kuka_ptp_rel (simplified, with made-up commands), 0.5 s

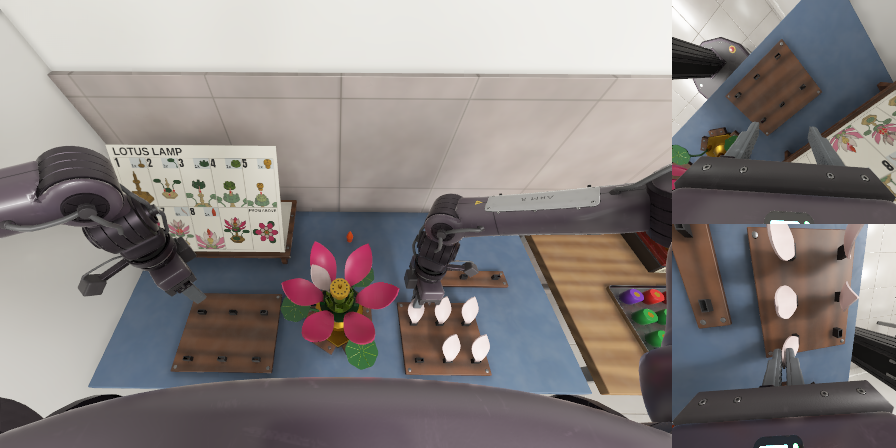R joints 88 40 -126 102 -59 2 60, 364 -207 71, -22 0 -98, -98 0 22, 6. L joints 124 74 -133 131 -76 0 -83, 345 299 232, 0 0 -100, 73 68 0, 70. Torso joints 833. Base. Head 0 54. Camera 128 1 742, 58 0 -81, 0 -100 0

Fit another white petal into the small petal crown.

R: PTP_REL {A1 3.03, A2 1.78, A3 1.41, A4 3.34, A5 -3.06, A6 1.12, A7 1.29}
R: GRIP(0.0)
